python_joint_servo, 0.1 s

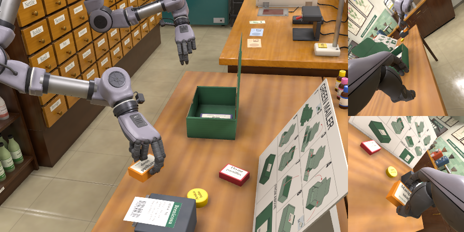R joints -31 32 105 -19 -61 67, 282 -526 934, -11 -23 -97, 72 -69 9, 48, tips 15 15 125, 23 77 125, 5 78 125, -12 42 56, -28 39 52. L joints 6 -1 99 46 -97 -82, 426 127 959, 8 -17 -98, 1 99 -17, 50, tips 15 -14 124, 23 -79 125, 5 -79 125, -11 -40 66, -27 -38 60. Torso joints 641. Base. Camera 352 -1289 1504, 1 87 -49, 100 -5 -6
right.servo_j([-0.549, 0.558, 1.825, -0.324, -1.067, 1.177])
right.gripper.move(0.048)
right.move_thumb(0.015, 0.015, 0.125)
right.move_index(0.023, 0.077, 0.125)
right.move_middle(0.005, 0.078, 0.125)
right.move_ring(-0.012, 0.042, 0.056)
right.move_little(-0.028, 0.039, 0.052)
left.servo_j([0.109, -0.010, 1.733, 0.811, -1.697, -1.433])
left.gripper.move(0.050)
left.move_thumb(0.015, -0.014, 0.124)
left.move_index(0.023, -0.079, 0.125)
left.move_middle(0.005, -0.079, 0.125)
left.move_ring(-0.011, -0.040, 0.066)
left.move_little(-0.027, -0.038, 0.060)
torso.move(0.641)
base.move(0.000, 0.000, 0.000)

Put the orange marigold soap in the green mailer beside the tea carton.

right.servo_j([-0.551, 0.561, 1.831, -0.321, -1.074, 1.177])
right.gripper.move(0.033)
right.move_thumb(0.016, 0.026, 0.123)
right.move_index(0.022, 0.071, 0.125)
right.move_middle(0.005, 0.072, 0.124)
right.move_little(-0.027, 0.039, 0.052)
left.servo_j([0.109, -0.010, 1.734, 0.810, -1.697, -1.433])
left.move_middle(0.005, -0.078, 0.125)
left.move_ring(-0.011, -0.040, 0.067)
left.move_little(-0.027, -0.038, 0.059)
